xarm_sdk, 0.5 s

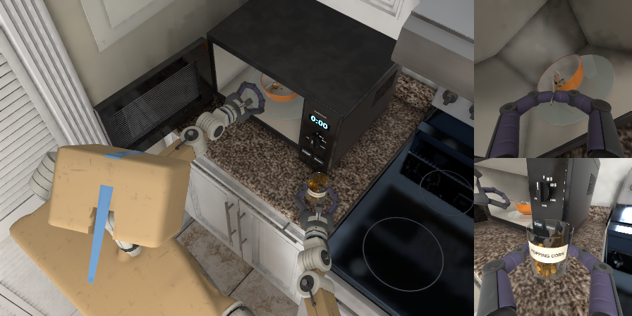R 545 -77 1005, 83 53 -15, 53 -85 -1, 56, tips 0 -42 146, 0 30 146. L 695 270 1049, 98 0 -20, -12 -81 -58, 0, tips 0 8 130, 0 -6 130. Camera -85 -377 2183, 39 39 -83, 66 -75 -4
right.set_servo_cartesian([545.3, -77.2, 1005.3, -176.9, -81.2, 29.2])
right.set_gripper_position(376)
right.move_thumb(0.0, -42.1, 145.8)
right.move_index(0.0, 30.2, 146.0)
left.set_servo_cartesian([695.0, 270.5, 1049.4, -109.1, -52.2, -74.7])
left.set_gripper_position(0)
left.move_thumb(0.0, 8.0, 129.7)
left.move_index(0.0, -5.7, 129.9)

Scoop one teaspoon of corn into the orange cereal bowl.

right.set_servo_cartesian([545.3, -77.0, 1005.7, -176.3, -81.2, 28.7])
right.set_gripper_position(278)
right.move_thumb(0.0, -15.2, 139.8)
right.move_index(0.0, -5.8, 132.0)
left.set_servo_cartesian([696.2, 269.6, 1051.0, -138.2, -68.8, -42.3])
left.move_thumb(0.0, -2.1, 123.6)
left.move_index(0.0, 14.6, 112.5)
